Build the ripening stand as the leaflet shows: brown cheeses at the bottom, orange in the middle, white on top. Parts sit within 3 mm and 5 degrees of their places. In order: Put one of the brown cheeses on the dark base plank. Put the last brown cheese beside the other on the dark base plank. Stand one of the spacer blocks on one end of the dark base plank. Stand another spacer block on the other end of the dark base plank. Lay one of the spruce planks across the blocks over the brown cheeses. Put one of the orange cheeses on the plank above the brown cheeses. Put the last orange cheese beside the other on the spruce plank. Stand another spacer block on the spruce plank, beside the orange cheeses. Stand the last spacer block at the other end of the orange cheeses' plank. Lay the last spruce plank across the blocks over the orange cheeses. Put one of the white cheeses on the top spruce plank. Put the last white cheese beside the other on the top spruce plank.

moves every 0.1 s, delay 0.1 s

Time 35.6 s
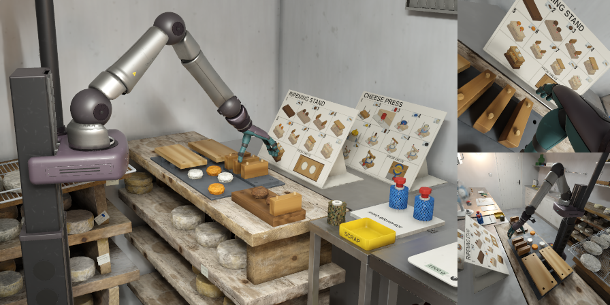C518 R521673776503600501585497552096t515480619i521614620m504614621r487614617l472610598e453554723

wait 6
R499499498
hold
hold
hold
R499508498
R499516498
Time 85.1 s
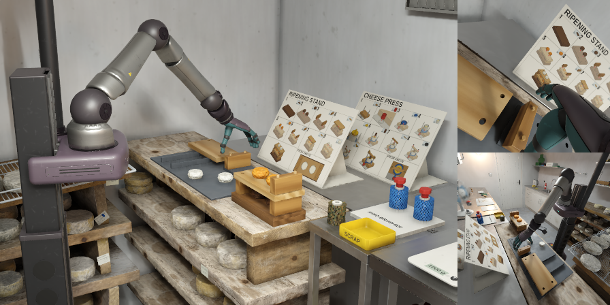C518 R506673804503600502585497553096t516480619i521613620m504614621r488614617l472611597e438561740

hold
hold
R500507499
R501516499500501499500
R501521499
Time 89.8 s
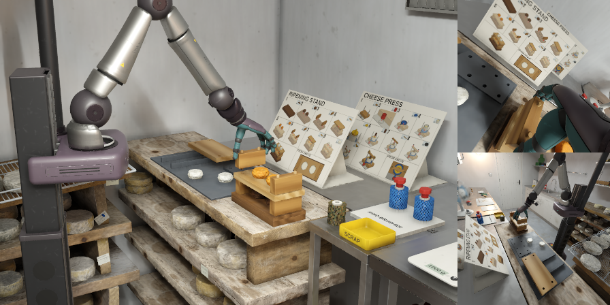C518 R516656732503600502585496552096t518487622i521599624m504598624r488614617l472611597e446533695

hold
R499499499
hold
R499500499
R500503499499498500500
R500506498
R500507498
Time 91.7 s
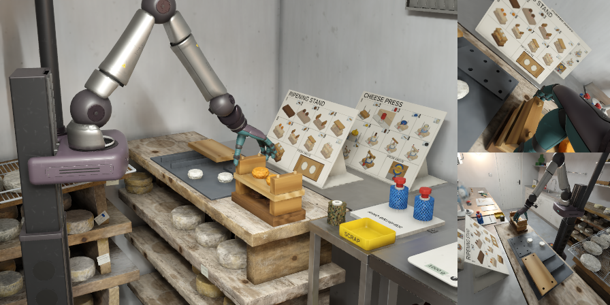C518 R517661731504600501584497554096t518486622i521599624m504598624r488614617l472611597e448536699

R499480498t501497499i500505500m500505500r500506496l500505496
R498476502t499491495i500516494m500517495r500511491l498511489
R494480515t496490494i500516492m500516494
R489489533t496494496i500511494m500512495r500508494l499506494
R484500550t499499499i500503498r500501499l500499502
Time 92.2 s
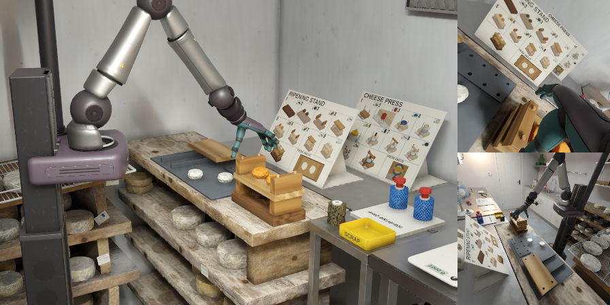C518 R516654732504600501584496554096t517477618i521615619m503614620r487625609l470622587e445532692

R481507560r500496503l501497504
R479510563r500492506l501494506
R479511564t500501500m501500500r500493506l501494506
R479512564r500495504
R479513564501500500500
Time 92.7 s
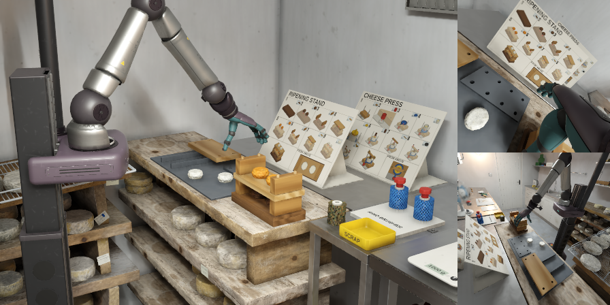C518 R509656756504600501584497554096t516476617i521618617m504618618r487621613l471617592e438536712

R479514565
R479514564
R479515564
R479515564
R479515564
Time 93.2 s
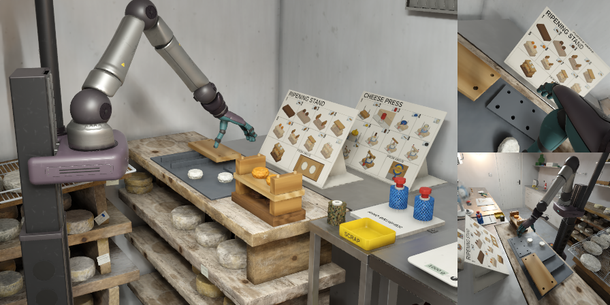C518 R500662784503600501584497554096t515476617i521618617m504618618r488618615l471615594e430545731

R479515564e492531530
R479516564e495533528
R479516563e497536527
R480517563e496540527
R479517563501500500500e497543526
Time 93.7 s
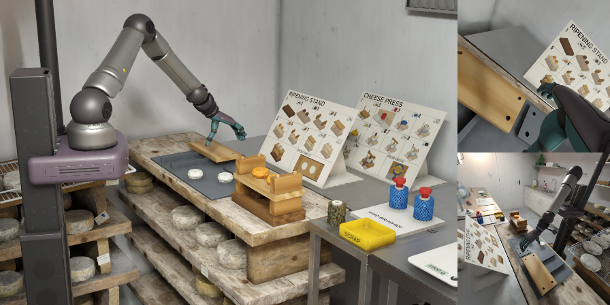C518 R492670811503600501584497554096t515476617i521618617m504618618r488618615l471615594e427558744

R480517561e498546524
R481517557e499549522
R484516548e498547519
R487515537e500541514
R492509522e500528509
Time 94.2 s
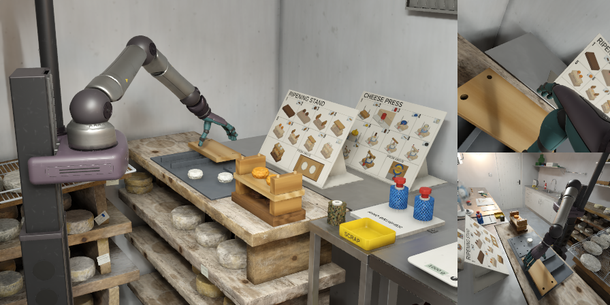C518 R484677837503600501584497554096t515476617i521618617m504618618r488618615l471615594e426577753

hold
R498500502
hold
hold
R499507499500499500500
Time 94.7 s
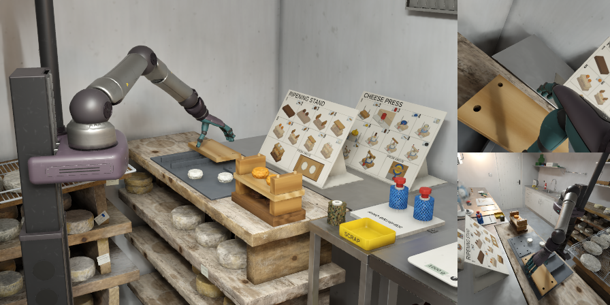C518 R482680843503600502584496554096t515476617i521618617m504618618r488618615l471615594e426583755

R498514498
R498518498
R499516498
R499510499501500500500
hold
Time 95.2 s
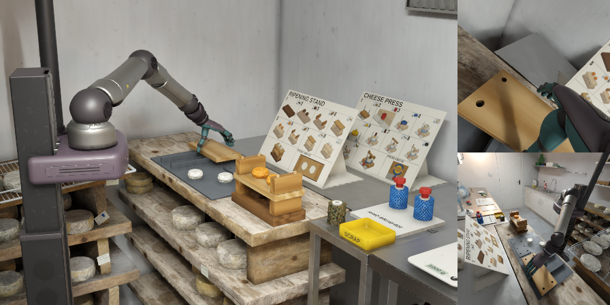C518 R482686843503600501584497555096t515476617i521618617m504618618r488618615l471615594e426587756

hold
hold
Rt493497499i500495504m500495505r499495504
Rt492505503i501487505m499488504r499486505
Rt492515506i501486505m499486503r499486505
Rt495516505i500486504m500486502r500486504
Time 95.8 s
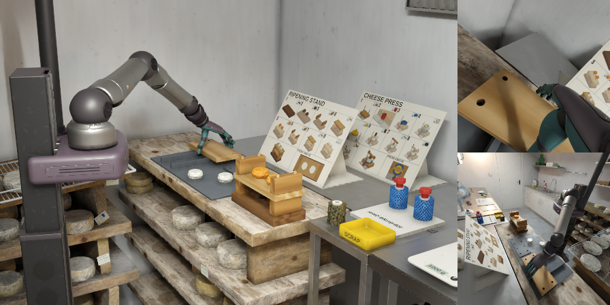C518 R482687843503600502584496555096t510476617i521612621m504613622r487612618l471615594e426588756

Rt496521505i499486503m500487502r501486502
Rt496523505m500486501r501486502
Rt497528505m500486501r501486502
Rt499532506i500489502m501486500r501486502
Rt500531505
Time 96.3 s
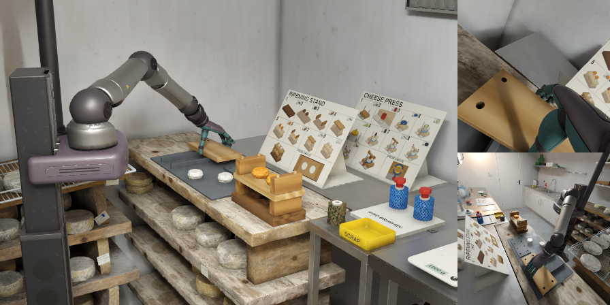C518 R482686843503600502584496555096t504481619i522603623m503602624r487602621l471615594e426588756

Rt499529505i500487503r501484502
hold
hold
hold
R499493498
R500487497
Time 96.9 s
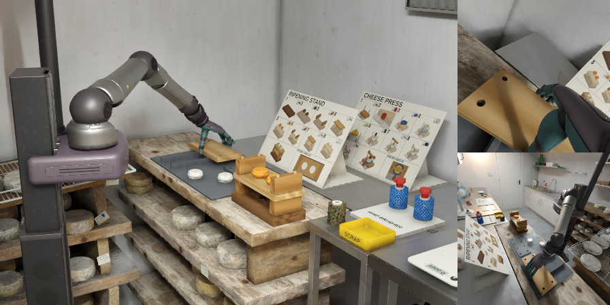C518 R482686843503600502584496555096t506483620i522605622m504604623r487603621l471615594e426588756

R502477491
R505469482
R510464468
R514463455
R518465445
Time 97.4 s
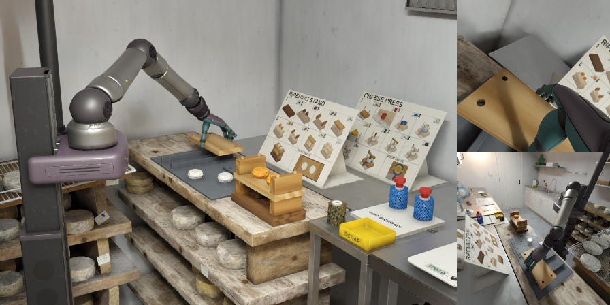C518 R484677836503600502584496555096t506483620i522605622m504604623r487603621l471615594e425578754

R519468441
R520471439
R520473438
R521474436
R520476436
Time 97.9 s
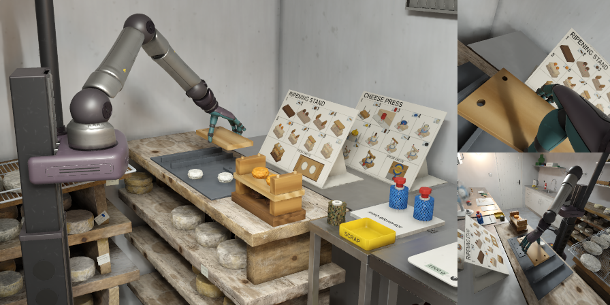C518 R493664812503600503584496555096t506483620i522605622m504604623r487603621l471615594e427557742

R521477436
R521478436
R521479435
R521480435
R521481435
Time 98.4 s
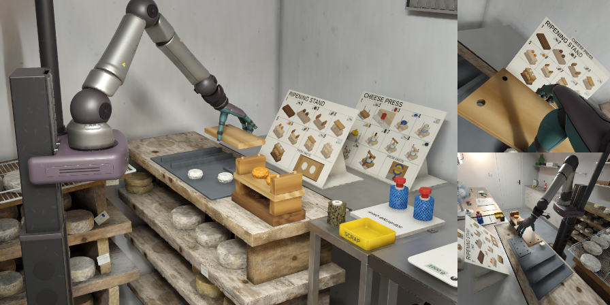C518 R502655785503600502584496555096t506483620i522605622m504604623r487603621l471615594e432542727

R521482435
R521483434
R521484434
R521485434
R522486434
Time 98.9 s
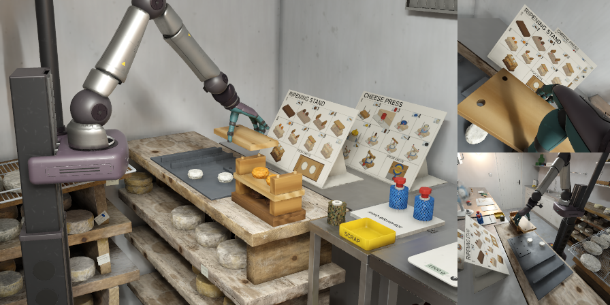C518 R512649758503600502584496555096t506483620i522605622m504604623r487603621l471615594e440533705

R522488434
R522491433
R522493433
R522496433
R521502436
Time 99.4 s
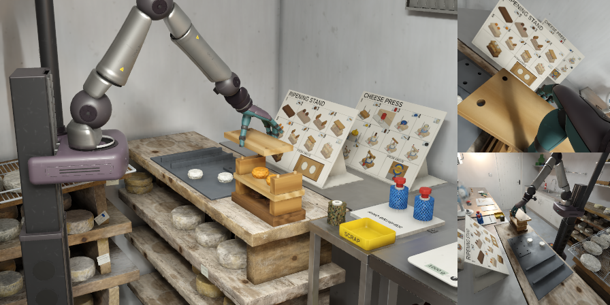C518 R521645731503600502583496555096t506483620i522605622m504604623r487603621l471615594e448531677

R519508442
R514515456
R509519471
R504515486
hold
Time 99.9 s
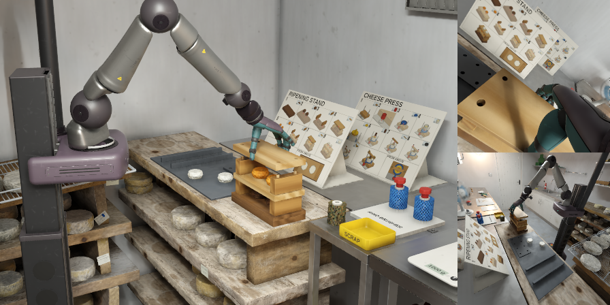C518 R528650711503600502583496555096t506483620i522605622m504604623r487603621l471615594e453537656

R499501498
hold
hold
hold
R498503500499501500500
R497506499499502500500
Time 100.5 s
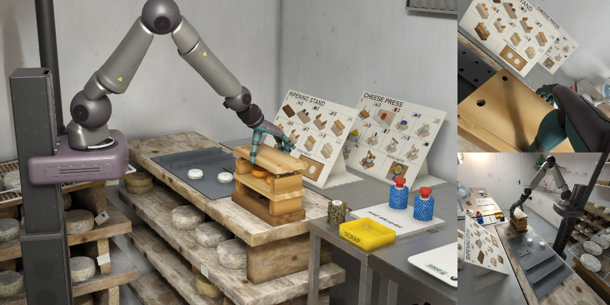C518 R528651711503600502584496555096t506483620i522605622m504604623r487603621l471615594e454538656

R497508500
R498506499
R499505499
R499505499
R499505500
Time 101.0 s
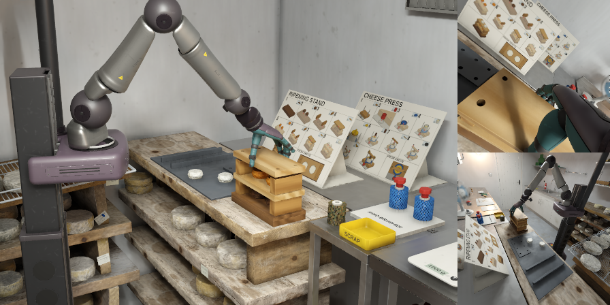C518 R528654710503600501585497553096t506483620i522605622m504604623r487603621l471615594e455538660

R499504500
R499502499
hold
hold
hold
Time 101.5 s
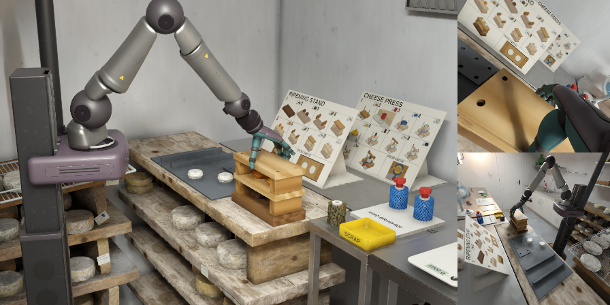C518 R528656711503600501584497553096t506483620i522605622m504604623r487603621l471615594e456539661

hold
R499500500
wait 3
Rt498514504i500493502m500492501r500492501
R498498499t499500500i500500501m500500501r500500501
R498490499t500498499i500502499m500502500r500502500l500502498
R498481501t500497498i500504497m500504500r500503500l499504496
R494472508t502495497i500509494m500510496r501508497l499505494
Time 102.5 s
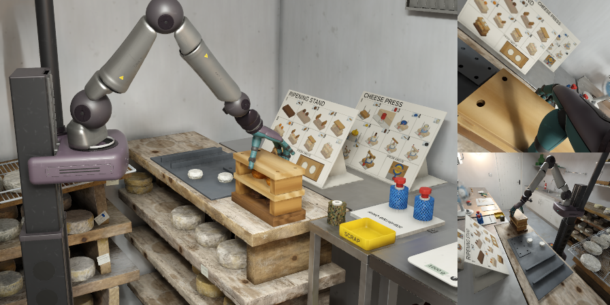C518 R528656711503600501584497553096t506480619i522607622m504606624r487605621l471616593e456538661

R489470517t506497498i499510495m500511495r500512494l500502498e482486504
R481476532500501500500t506500500i499505499m500507497r500509496l501497503e481483525
R474485545t505501501i499499502m500502499r500504498l500497503e482482544
R470495553500501501500i500498502l501495505e482484560
R468502556t502501500l501496504e482488568
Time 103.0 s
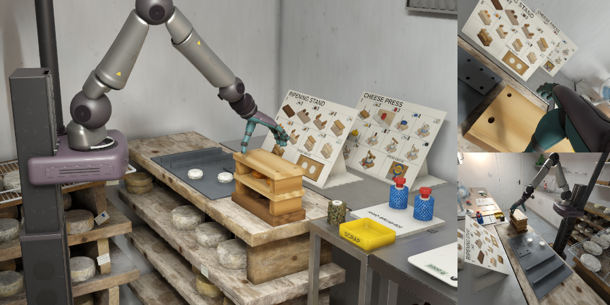C518 R523646719503600501585497553096t512478617i521616618m504617619r487617616l471617592e449532666

R469509554499501501500e481494572
R469513553
R470518552t501500500
R470521552500501500500
R471526550
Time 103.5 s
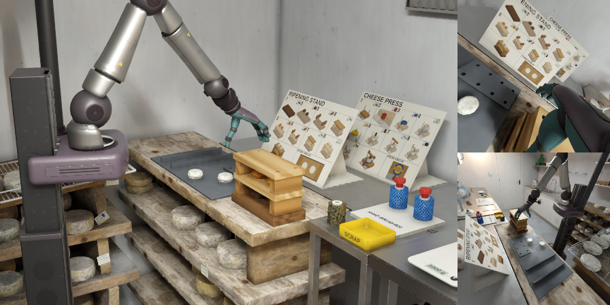C518 R510650742501600500586499552096t515479618i521615619m504616619r487616616l472613596e440530695

R471531548500501500500
R473537545
R475542541500501501500
R480546534
R484548526
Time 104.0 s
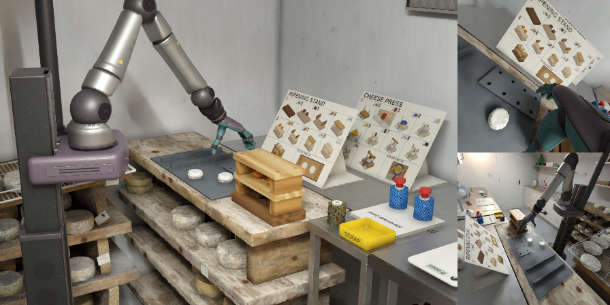C518 R499664763500600500586500551096t515478618i521615619m504616619r487616616l472613596e431540724

R489544516
R493537509
R496524503
hold
hold
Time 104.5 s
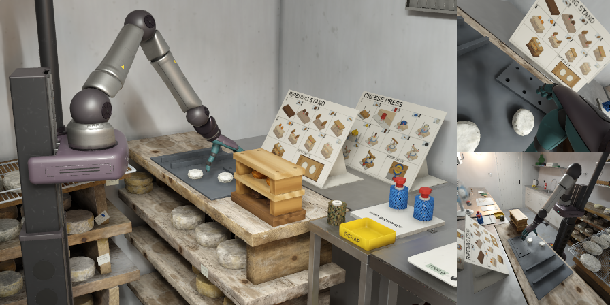C518 R494681770500600500587500550096t515478618i521615619m504616619r487616616l472613596e428554740

hold
hold
R499501499t500508505i500489506m500489506r500489506l500490507
R499503499t500511506i500488506m500488506r500488506e496506506
R499505499i500486505m500488504r500488504l500489507e497508507
R499507499t500514503i500489502m500489501r500489501l500491505e498509507
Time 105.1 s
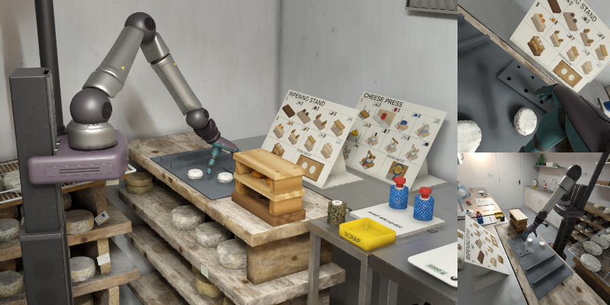C518 R494683770500600500587500550096t515484622i521607624m504608624r487608621l472605602e428556741

R500508498i500487500m500487500r500488500
R500509498i500489499m500488500r500488500l501491504
R500509499t500508500i500496500m500490500r500490500l501491503
R499509499t500509500i500496500m500495500r500495500l500496502
R499508499499500500500t500502500i500496500m500499500r500497500l500498501
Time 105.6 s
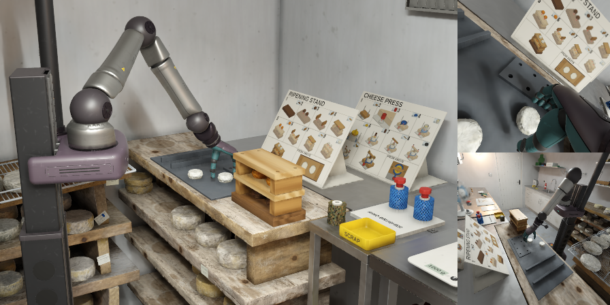C518 R494686770500600500587500550075t515500625i521589625m504590625r487590622l473591608e428559744

R499506499t500511500i499490500m500497500
Rt500502500i500498500m500499500
Rt500515499i500494500m500495500l500499500
Rt500498499i500504500m500500501
Rm500501500
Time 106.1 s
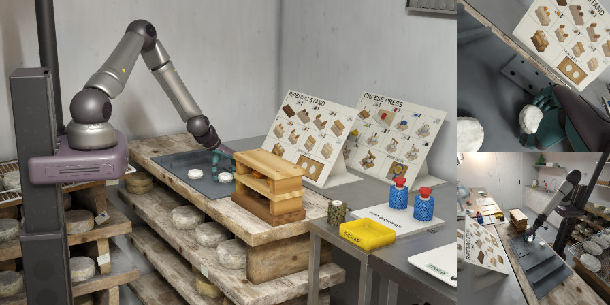C518 R494689770500600499587501550058t515511625i521582625m504586625r487587622l473589609e428561745

Rt500493500i500505500
Rl499502499
Rt500506500i500490500m500489500r500489500l499494499
Rt500510500l499494499
Rt500505500i500499500m500500499r500495500l500498498
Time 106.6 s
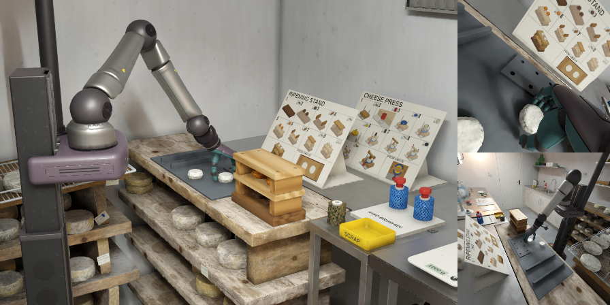C518 R494689770500600499587501550060t515509624i521583626m504584625r487584622l473584611e428562745

Rt500508500i500498500m500501500r500497500l500498499
hold
Rt500507499m500498500
R499496499t500507499i500495499m500497499r500498500l500498500
R499490499r500498500l500498500
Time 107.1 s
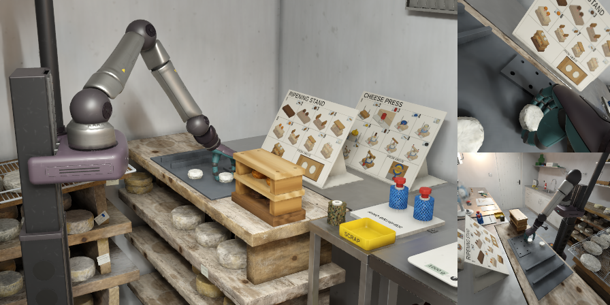C518 R494689770500600499587501550049t515516624i521580626m504580625r487576622l473578609e428562745

R499479499
R499467498t501507499
R501454496
R503444491
R508438484
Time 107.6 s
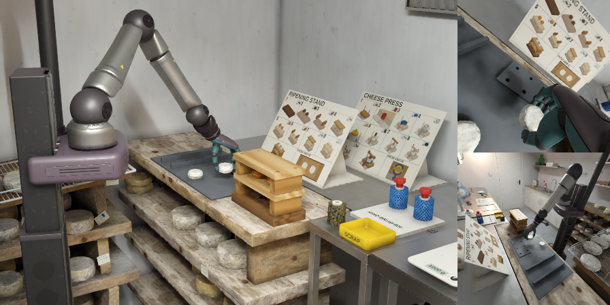C518 R494678770500600499587500550048t515516624i521579625m504580625r487574622l473576609e427553740

R512437475
R518441465
R522448456
R526456450
R529464445
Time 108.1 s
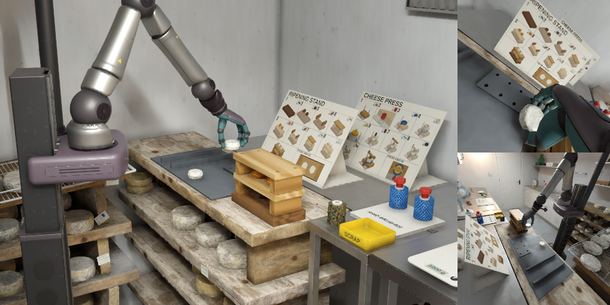C518 R501654758500600499587500550048t515516624i521579625m504580625r487574622l473576609e431534715

R531470442
R532477439
R533482438
R534486437
R534491436
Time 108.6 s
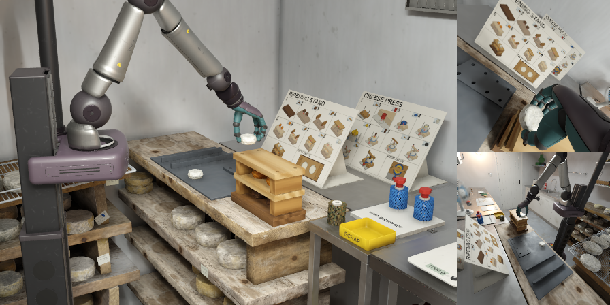C518 R515643734500600499586501550048t515516624i521579625m504580625r487574622l473576609e441528685

R534495435
R533500436
R532504440
R526509449
R520514461
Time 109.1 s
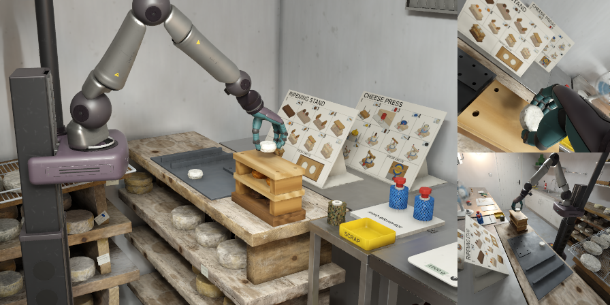C518 R529642708500600499586501550048t515516624i521579625m504580625r487574622l473576609e448533659

R512513475
hold
R501503495
hold
hold
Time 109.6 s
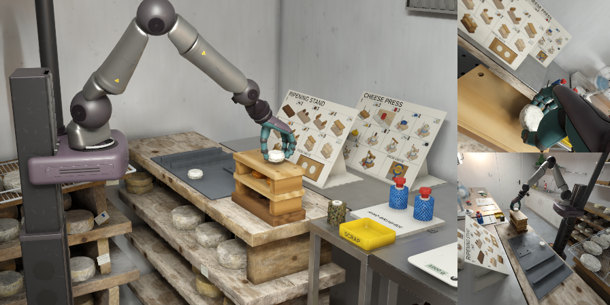C518 R533647700500600499586500550048t515516624i521579625m504580625r487574622l473576609e452538650

hold
R499503500
R498506501
R498509501
R499508500
hold
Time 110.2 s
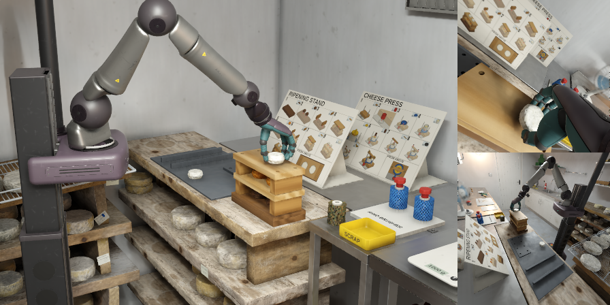C518 R533649700500600499587501550048t515516624i521579625m504580625r487574622l473576609e453539650

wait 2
Rt500505500i500496500m500498500
Rt500502500i500499500m500499500
Rt500499500i500501500m500501500r500501500l500501500
Rt500497500i500503500m500503500r500504500l500504500
Rt500495500i500505500m500505500r500506500l500506500
Rt500492500i500507500m500506500r500512500l500512500
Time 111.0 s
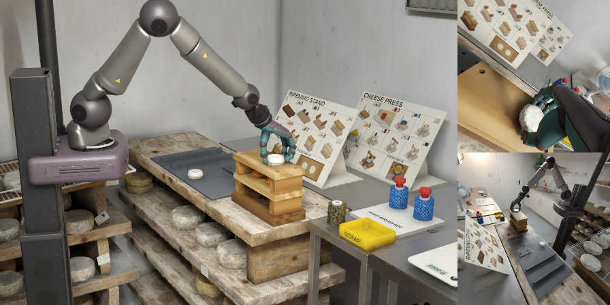C518 R533650700500600499587501550053t515514624i521581625m504582625r487576622l473578609e454539651

Rt500494500i500504500m500504500l500509500
Rt500497500
R498498500
R498490500
R497481501
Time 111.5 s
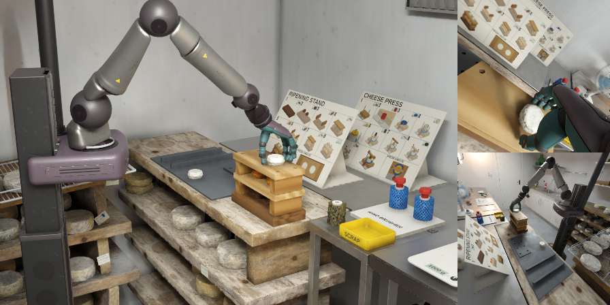C518 R533650700500600499587501550064t515507624i521586625m504586625r487587622l472589609e454539651

R491474510
R481474521
R470482535
R461492545
R457502551
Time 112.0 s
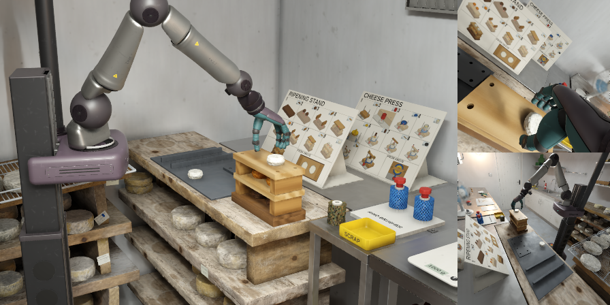C518 R527641708500600499587500550064t515507624i521586625m504586625r487587622l472589609e447533655

R456508552
R458511549
R461512545
R463513543
R464514542
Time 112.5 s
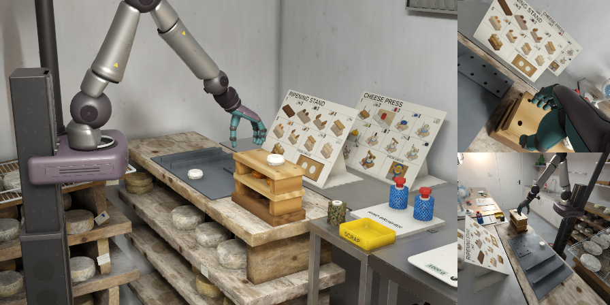C518 R510645728500600499587501550064t515507624i521586625m504586625r487587622l472589609e439527679

R464515541
R463516542
R462518543
R461521545
R460523547
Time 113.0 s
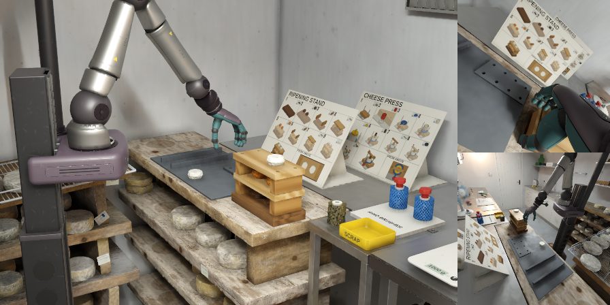C518 R494652746500600499587501550064t515507624i521586625m504586625r487587622l472589609e429527703

R459526548501499499500
R459528548
R460531547
R461534545
R464538541
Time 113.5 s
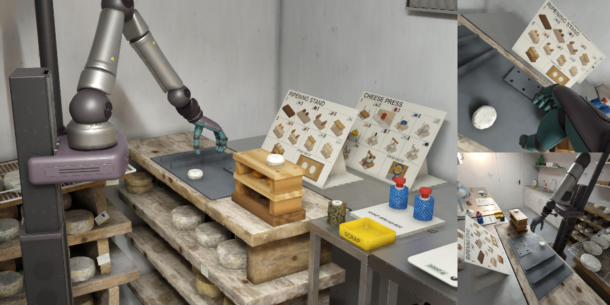C518 R478664767500600500586500550064t515507624i521586625m504586625r487587622l472589609e414537728

R468540536
R476539526
R484535516
R491524507
R496512503
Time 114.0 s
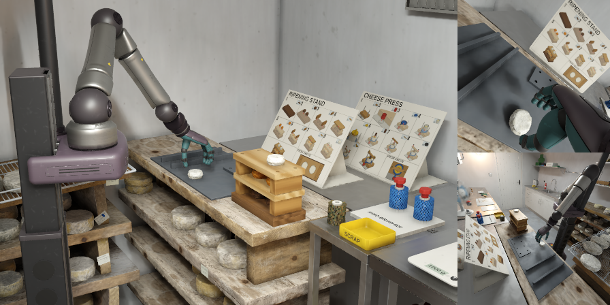C518 R467680779500600500586500551064t515507624i521586625m504586625r487587622l472589609e402553745

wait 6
R500499499
hold
hold
R500507498
R500515498
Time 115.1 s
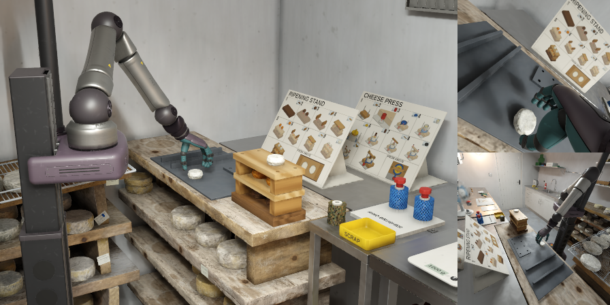C518 R467682780500600500586500551064t515507624i521586625m504586625r487587622l472589609e401555747

R500519498500501500500
R500518498
R499511499
hold
R499501499
